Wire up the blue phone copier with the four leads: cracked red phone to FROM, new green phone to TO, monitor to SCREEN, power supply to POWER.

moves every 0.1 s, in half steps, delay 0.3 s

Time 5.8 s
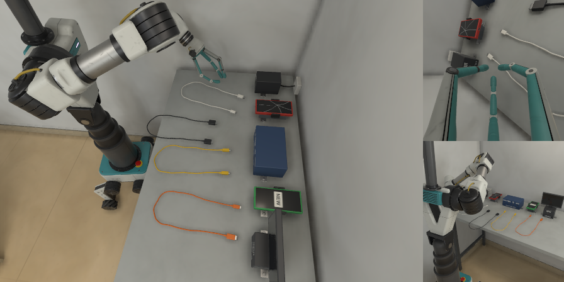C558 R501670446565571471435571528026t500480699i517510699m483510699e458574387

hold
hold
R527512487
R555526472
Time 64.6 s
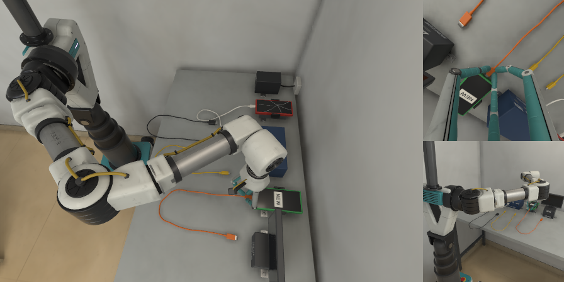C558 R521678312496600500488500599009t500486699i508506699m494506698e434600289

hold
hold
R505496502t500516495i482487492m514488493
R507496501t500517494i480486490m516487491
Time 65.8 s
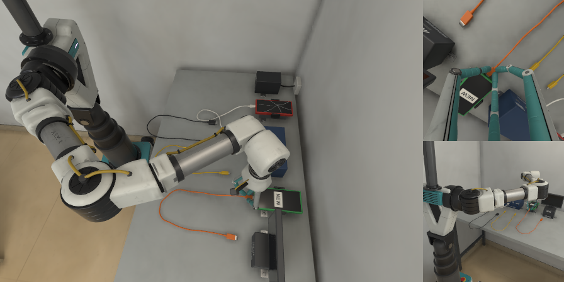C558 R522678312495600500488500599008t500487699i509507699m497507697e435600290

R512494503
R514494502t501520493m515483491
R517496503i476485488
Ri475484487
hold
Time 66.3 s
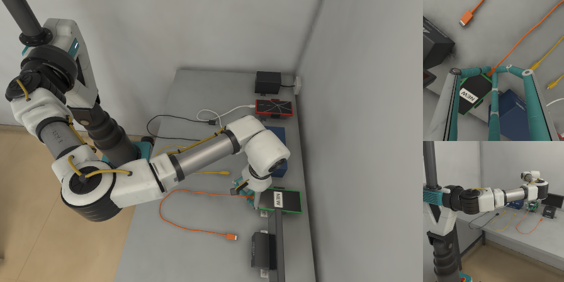C558 R522678312495600500488500599008t500487699i509507699m497506697e436600290

hold
hold
R504494503t500510497i488492495m507492497
R499494503t500501500i501499500m499500500
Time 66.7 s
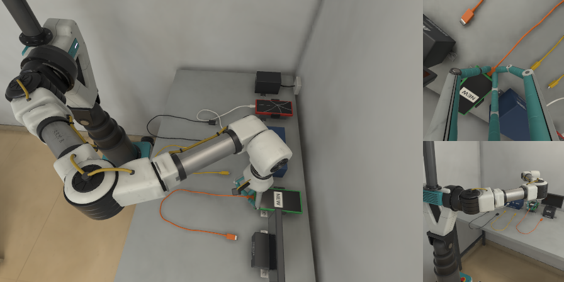C558 R523678312495600500488500599008t500487699i508507699m497506697e437600291

R495494504t500499500i501500500e493494494
R491494504t500499500i501500500m498500500
R491490504t500499500i501500500m498500500
R491484504t500498500i502501500m498501500
R491468504t500495499i505502500m491503500
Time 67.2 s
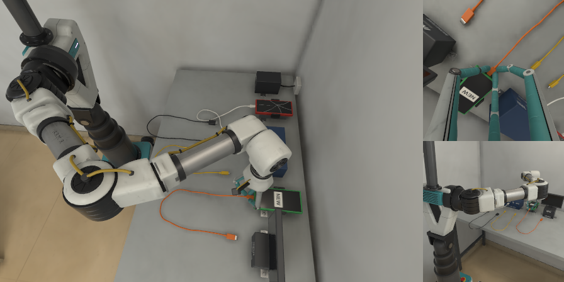C558 R523678312496600500488500599012t500485700i511508699m496507698e436600290

R488450503i505502500m490503501
R479430503t500498500
R470420503499498498500m496500501
R463436495493488494500m498500501
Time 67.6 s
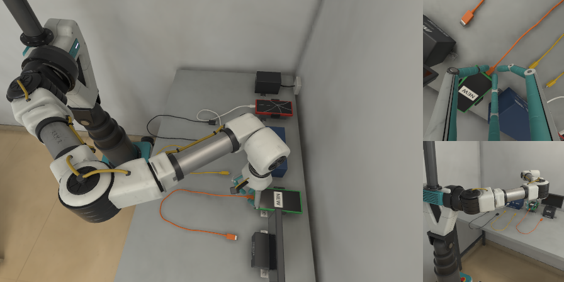C558 R522676312496600500488500599021t500481699i514510699m490509698e435599289

R460458486488476488500i501500500
R457482478483466483500m499500500
R458492476482462480500e436506453
R457496474480458481500e435508455
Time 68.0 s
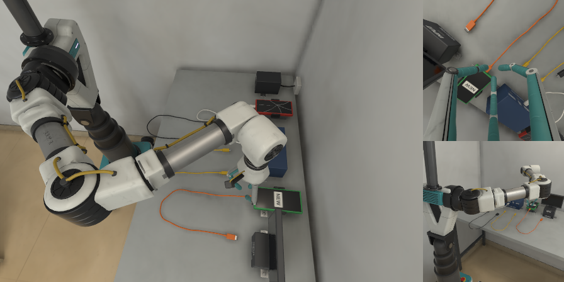C558 R518665312498600498485502599026t500480699i516510699m484510699e432595287

R458498476480458481500e428510454
R455502475480458481500
R455504475480458481500
R455506475479458479500
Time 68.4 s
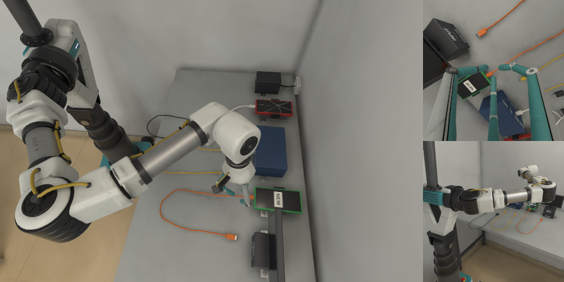C558 R513664307510599489466514593027t500480699i517510699m483510699e422596280

R457504474479458479500
R457506474481458478500
R456506472482458480500
R456506472482458480500
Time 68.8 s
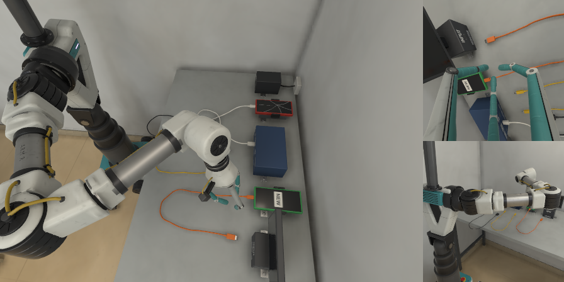C558 R507665302524595482449528581027t500480699i517510699m483510699e410599273

R456506472479458479500
R456508472479458479500
R458510471479458479500
R458512471479458479500
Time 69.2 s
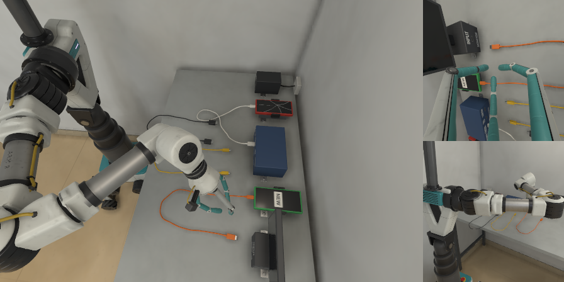C558 R502666297538590479436542565027t500480699i517510699m483510699e396603268

R458516471479458479500
R459518473481458478500
R460520472481460478500
R461520474482462480500
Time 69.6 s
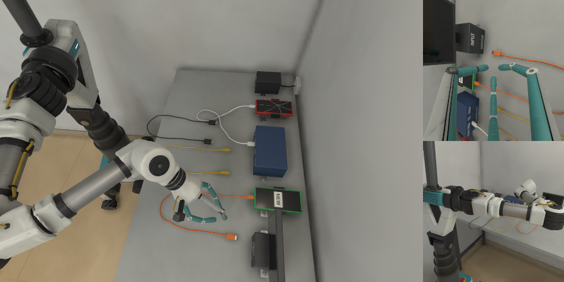C558 R497667293551584479430554547027t500480699i517510699m483510699e380607265

R463520473483464482500
R464520475488474488500
R467518478
R475514485
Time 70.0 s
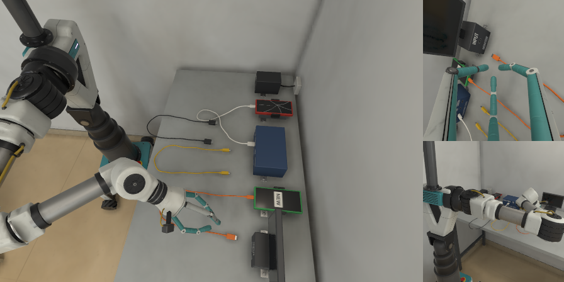C558 R492670288565574484429567522027t500480699i517510699m483510699e362610265

hold
hold
hold
hold
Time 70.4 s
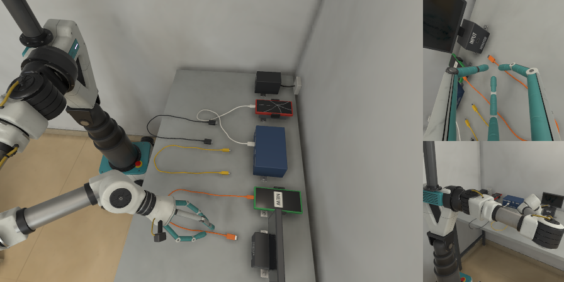C558 R488673285569571487430570513027t500480699i517510699m483510699e351610266

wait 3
R533508495
R568520490499502498500
R593534485
R594544484
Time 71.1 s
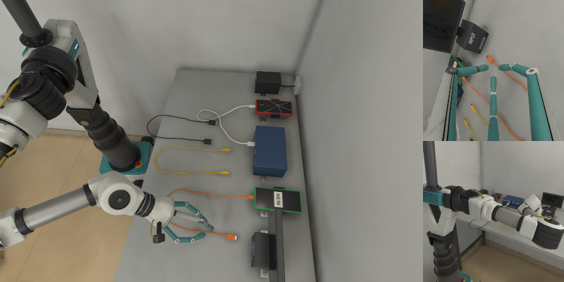C558 R487673285569571487430570513027t500480699i517510699m483510699e350610266

R575546489
R552550493
R531546496
R514542498
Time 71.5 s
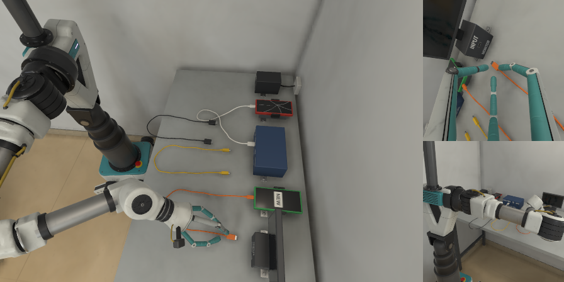C558 R500679282569571487430570514027t500480699i517510699m483510699e363609265

R504528500
hold
Ri500502501m499502501
hold
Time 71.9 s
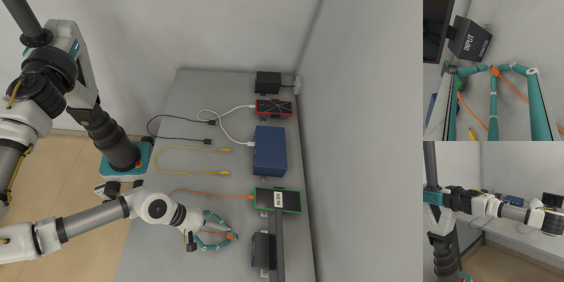C558 R506686281569571486431571514026t500480699i517509699m483509699e371610264

Ri500504502m498504502
Rt500502501i499503502m500503502
Rt500504500i496501501m503501501
Rt500505500i495501501m504501501
Rt500506500i495500501m504500501
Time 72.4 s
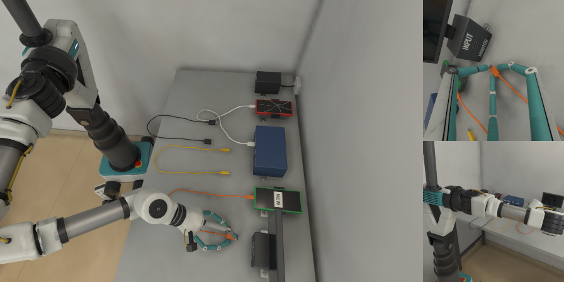C558 R506687281570570486431571513024t500480699i516506699m484507698e372610264

Rt500505500i500503501m500503501
Rt500505500
Rt500505500i500504500
Rt500505500
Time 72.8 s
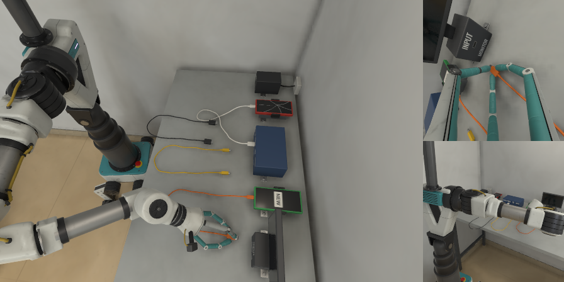C558 R506687282570570486431571513015t500485700i513504699m487504699e372610264

Rt500505500m499504501
Rt500505500
Rt500504498i494500499m505500499
Rt500507497i488496497m511497497
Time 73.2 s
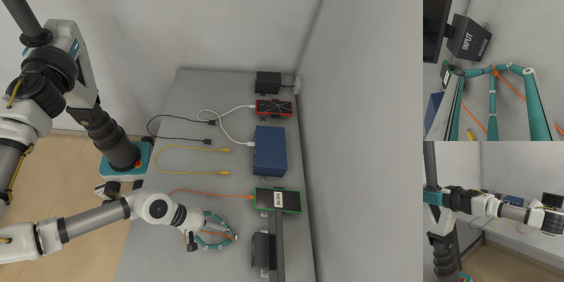C558 R506687282570570486431571513011t500492700i513504699m487504699e372610264

R496502502t500508496i486495495m513495496
R496494502
R496486502
R496476502m513496496
R496466502t500505498
R499460503t500503499i487496495m514496495
R497462504
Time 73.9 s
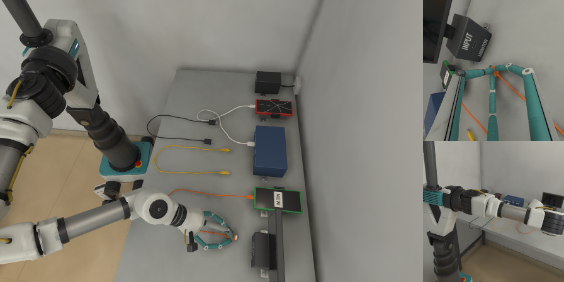C558 R506687281570571486431571514006t500497698i512504699m488504699e372610264

R498468501
R498476501i486496495
hold
Ri486497495
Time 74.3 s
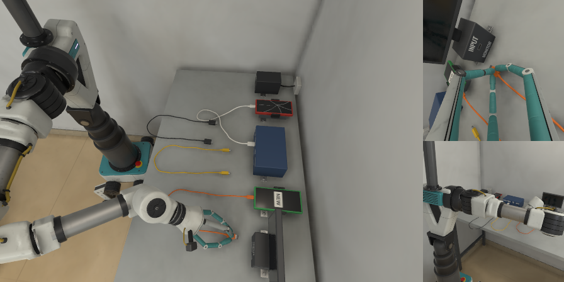C558 R506682281569571486431571514006t500497698i512504699m488505699e371609264

Rm514496495
hold
Rm514497495
hold
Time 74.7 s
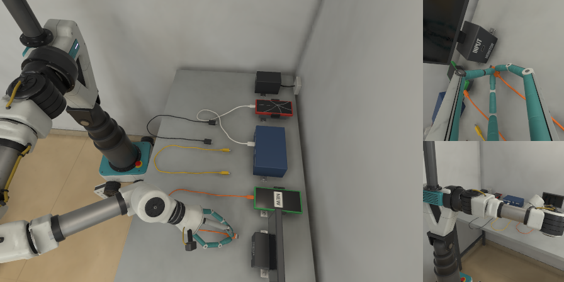C558 R506680281569571486431571514006t500497698i512504699m488505699e370609264

R496492506t500502499i487497495
R490470525
R485446547499498498500i486497495
R484438578t500502500
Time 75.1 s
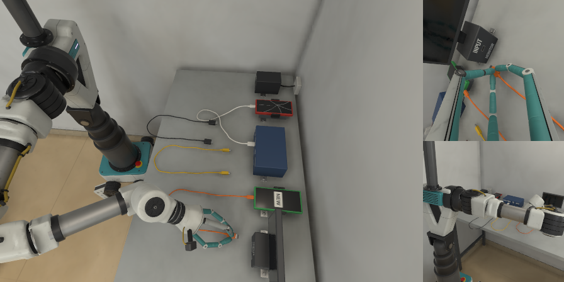C558 R506680281569571486431571514006t500497698i512504699m488505699e370609264

R490444602499496498500
R500462622499496498500i485498495
R507478633m514497495
R510490639501496497500i486498495
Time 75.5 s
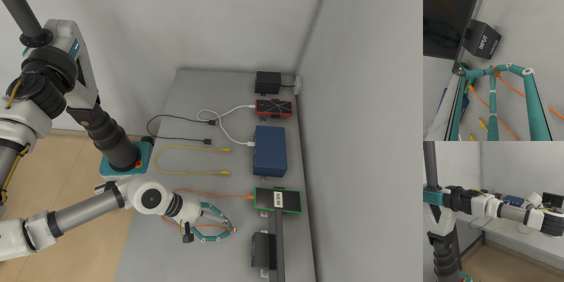C558 R504674287570570487431571513006t500497698i512504699m488505699e369609264

R511496641e597494510
R513498642501496497500e604490515
R513496642499496498500m515497495
R513496642499496498500
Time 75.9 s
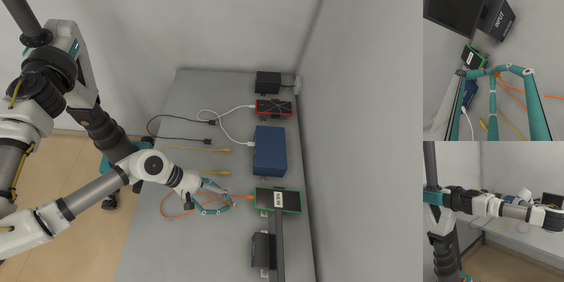C558 R505670306571570488431572512006t500497698i512505699m488505699e378609265

R513498642499496498500
R513498642499496498500i485497495
R514500637499496498500
R525514614499496498500e607502554
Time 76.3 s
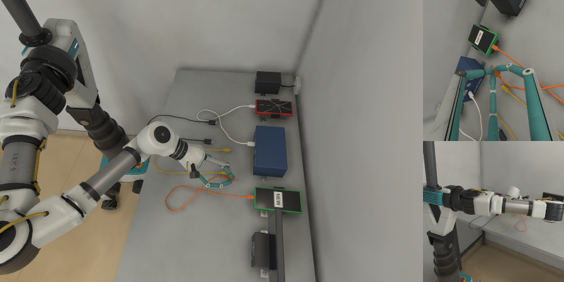C558 R508670327572569489432573510006t500498698i512505699m488505699e396607268

R536530582499496498500e585506549
R544540548i485498495e559510536
R550538521501498497500e535512523
R546528505
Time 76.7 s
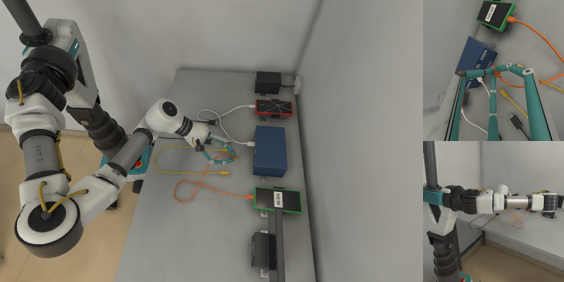C558 R511670348573568490432573509006t500498698i512505699m488505699e416607276

R541514498
R528502498
hold
hold
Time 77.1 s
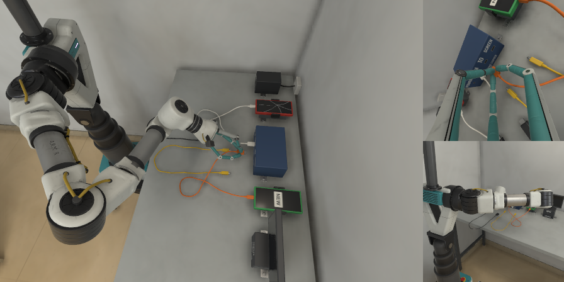C558 R518676354573568491433574508006t500498698i512505699m488505699e425608281

hold
R499498503
hold
hold
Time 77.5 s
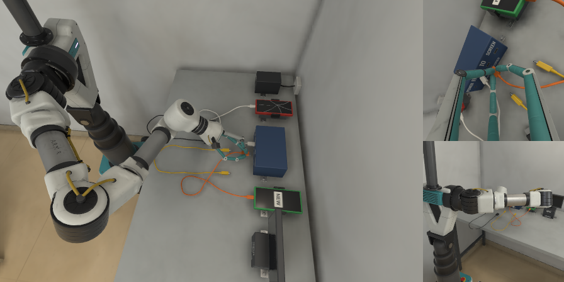C558 R522677353573567491433574508006t500498698i512505699m488505699e426608282

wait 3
R501496502i482496494m517496494
R505496502497500499500m518496493
R509496500i483497494m517496494
R509496500
R509496500
R507496501
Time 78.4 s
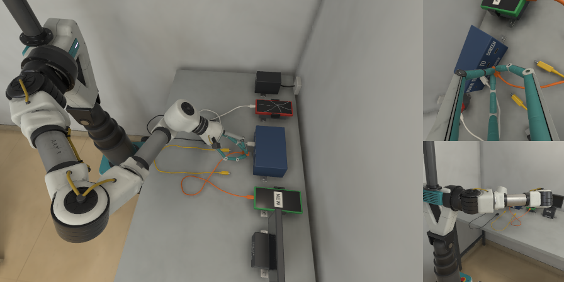C558 R523677353574567491433574508006t500498698i512505699m488505699e426608282

R509498500
R511498499
R515498499
R515498499
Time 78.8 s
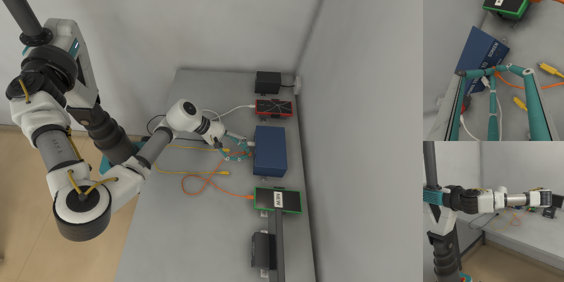C558 R524677353574567491434574507006t500498698i512505699m488505699e427608283

R513498500
hold
hold
Ri483494494
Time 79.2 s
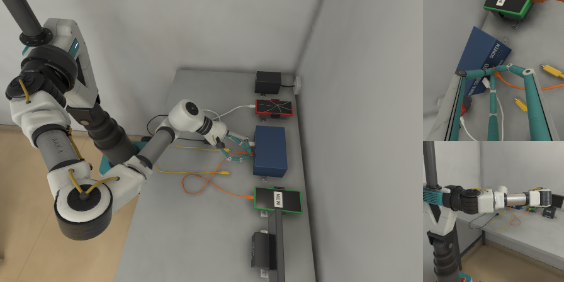C558 R526677353574567491433574507006t500499698i512506699m488506699e428608283

hold
hold
R508498498t500502499i478492491m522491491
R511498499t500504498i475490489m525489489
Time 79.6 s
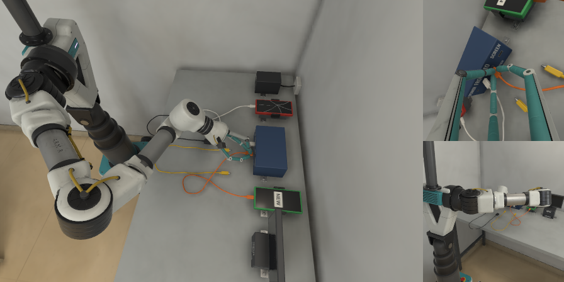C558 R526677353574567491433574507006t500499698i511507699m488507699e428608283

R514498498i474489489
R515498499i476491490m524491490
hold
hold
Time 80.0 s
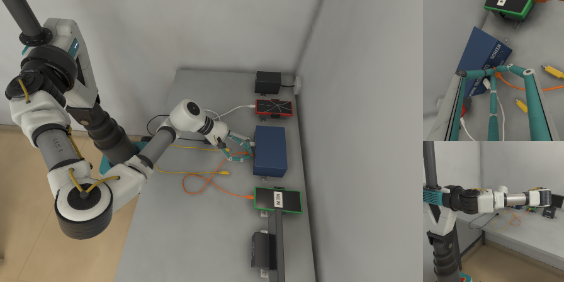C558 R527677353573567491433574507005t500500697i511507698m488507698e428608283

Rt500502500
hold
hold
R513500499t500503499i473489489m527490489
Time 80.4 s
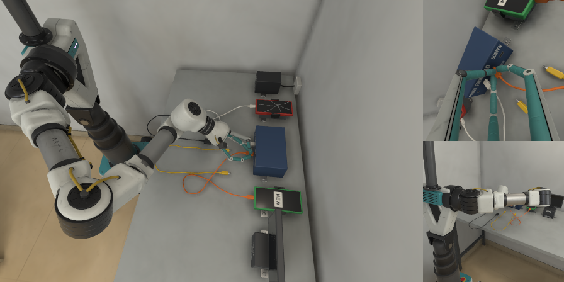C558 R527677353573567491433574507006t500501697i511507698m488507698e428608284

R514500498t500504499i473489488m528489488
R516500497i472489488
R517500499
hold
Rm528489488
hold
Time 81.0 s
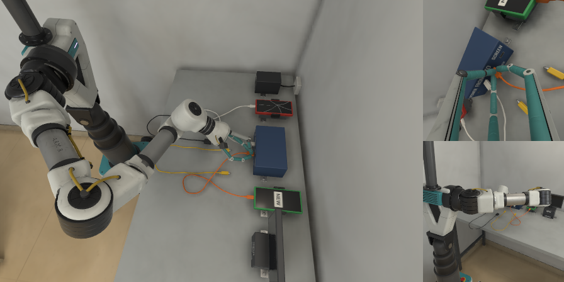C558 R528677353573567491433574507005t500501697i511507698m489507698e428608284

hold
R506498499t500502500i485494495m515495495
R500500500t500499500i500500501m500500501
R496500500i501500500m499500500
R489500501t500498500i501500500m499500500
R483498501t500497500i501501499m499501499
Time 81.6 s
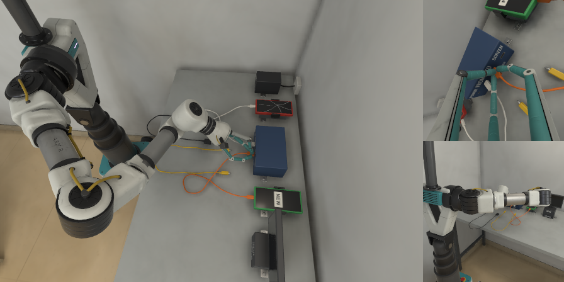C558 R528677353573567491433574507007t500501697i512508699m488508698e429608284

R481496502t500497500i502502499m499502499
R480484505t500484501i507504500m493505500
R480466505t500484502i506503501m491505501
R471442505t500487502i503501501m494503501
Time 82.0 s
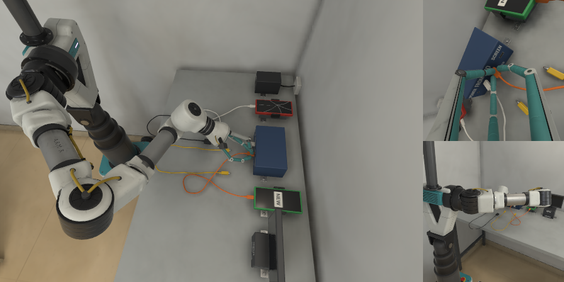C558 R527677352574567491434574507010t500498697i514508698m485509699e428608283

R464426513t500492501i502501501m497501501e482468486
R457438545i500500501m500499500e511470508
R456460585m502499500
R455484616499502503500m503498500
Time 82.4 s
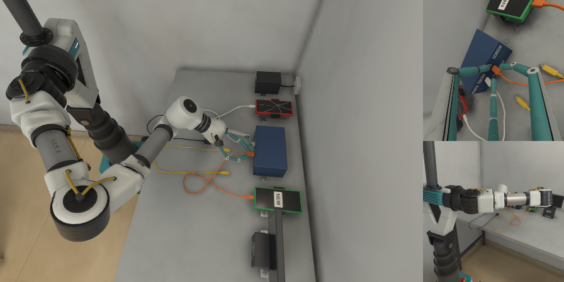C558 R524672353574567491434574507032t500481699i519511699m477513699e426607282

R456494631499504503500
R455498636
R454498638501504502500e594496602
R456498638501504502500
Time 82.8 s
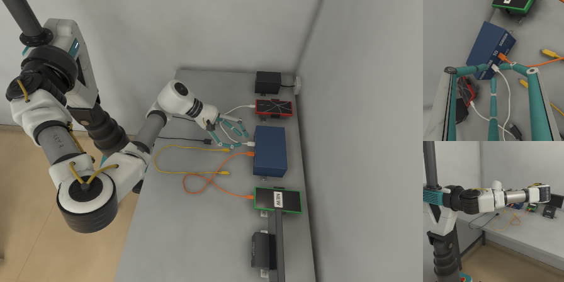C558 R518666365574567491433574507033t500477699i520511700m479512699e431604286

R455498636
R455498636500504504500
R454498637
R454498638
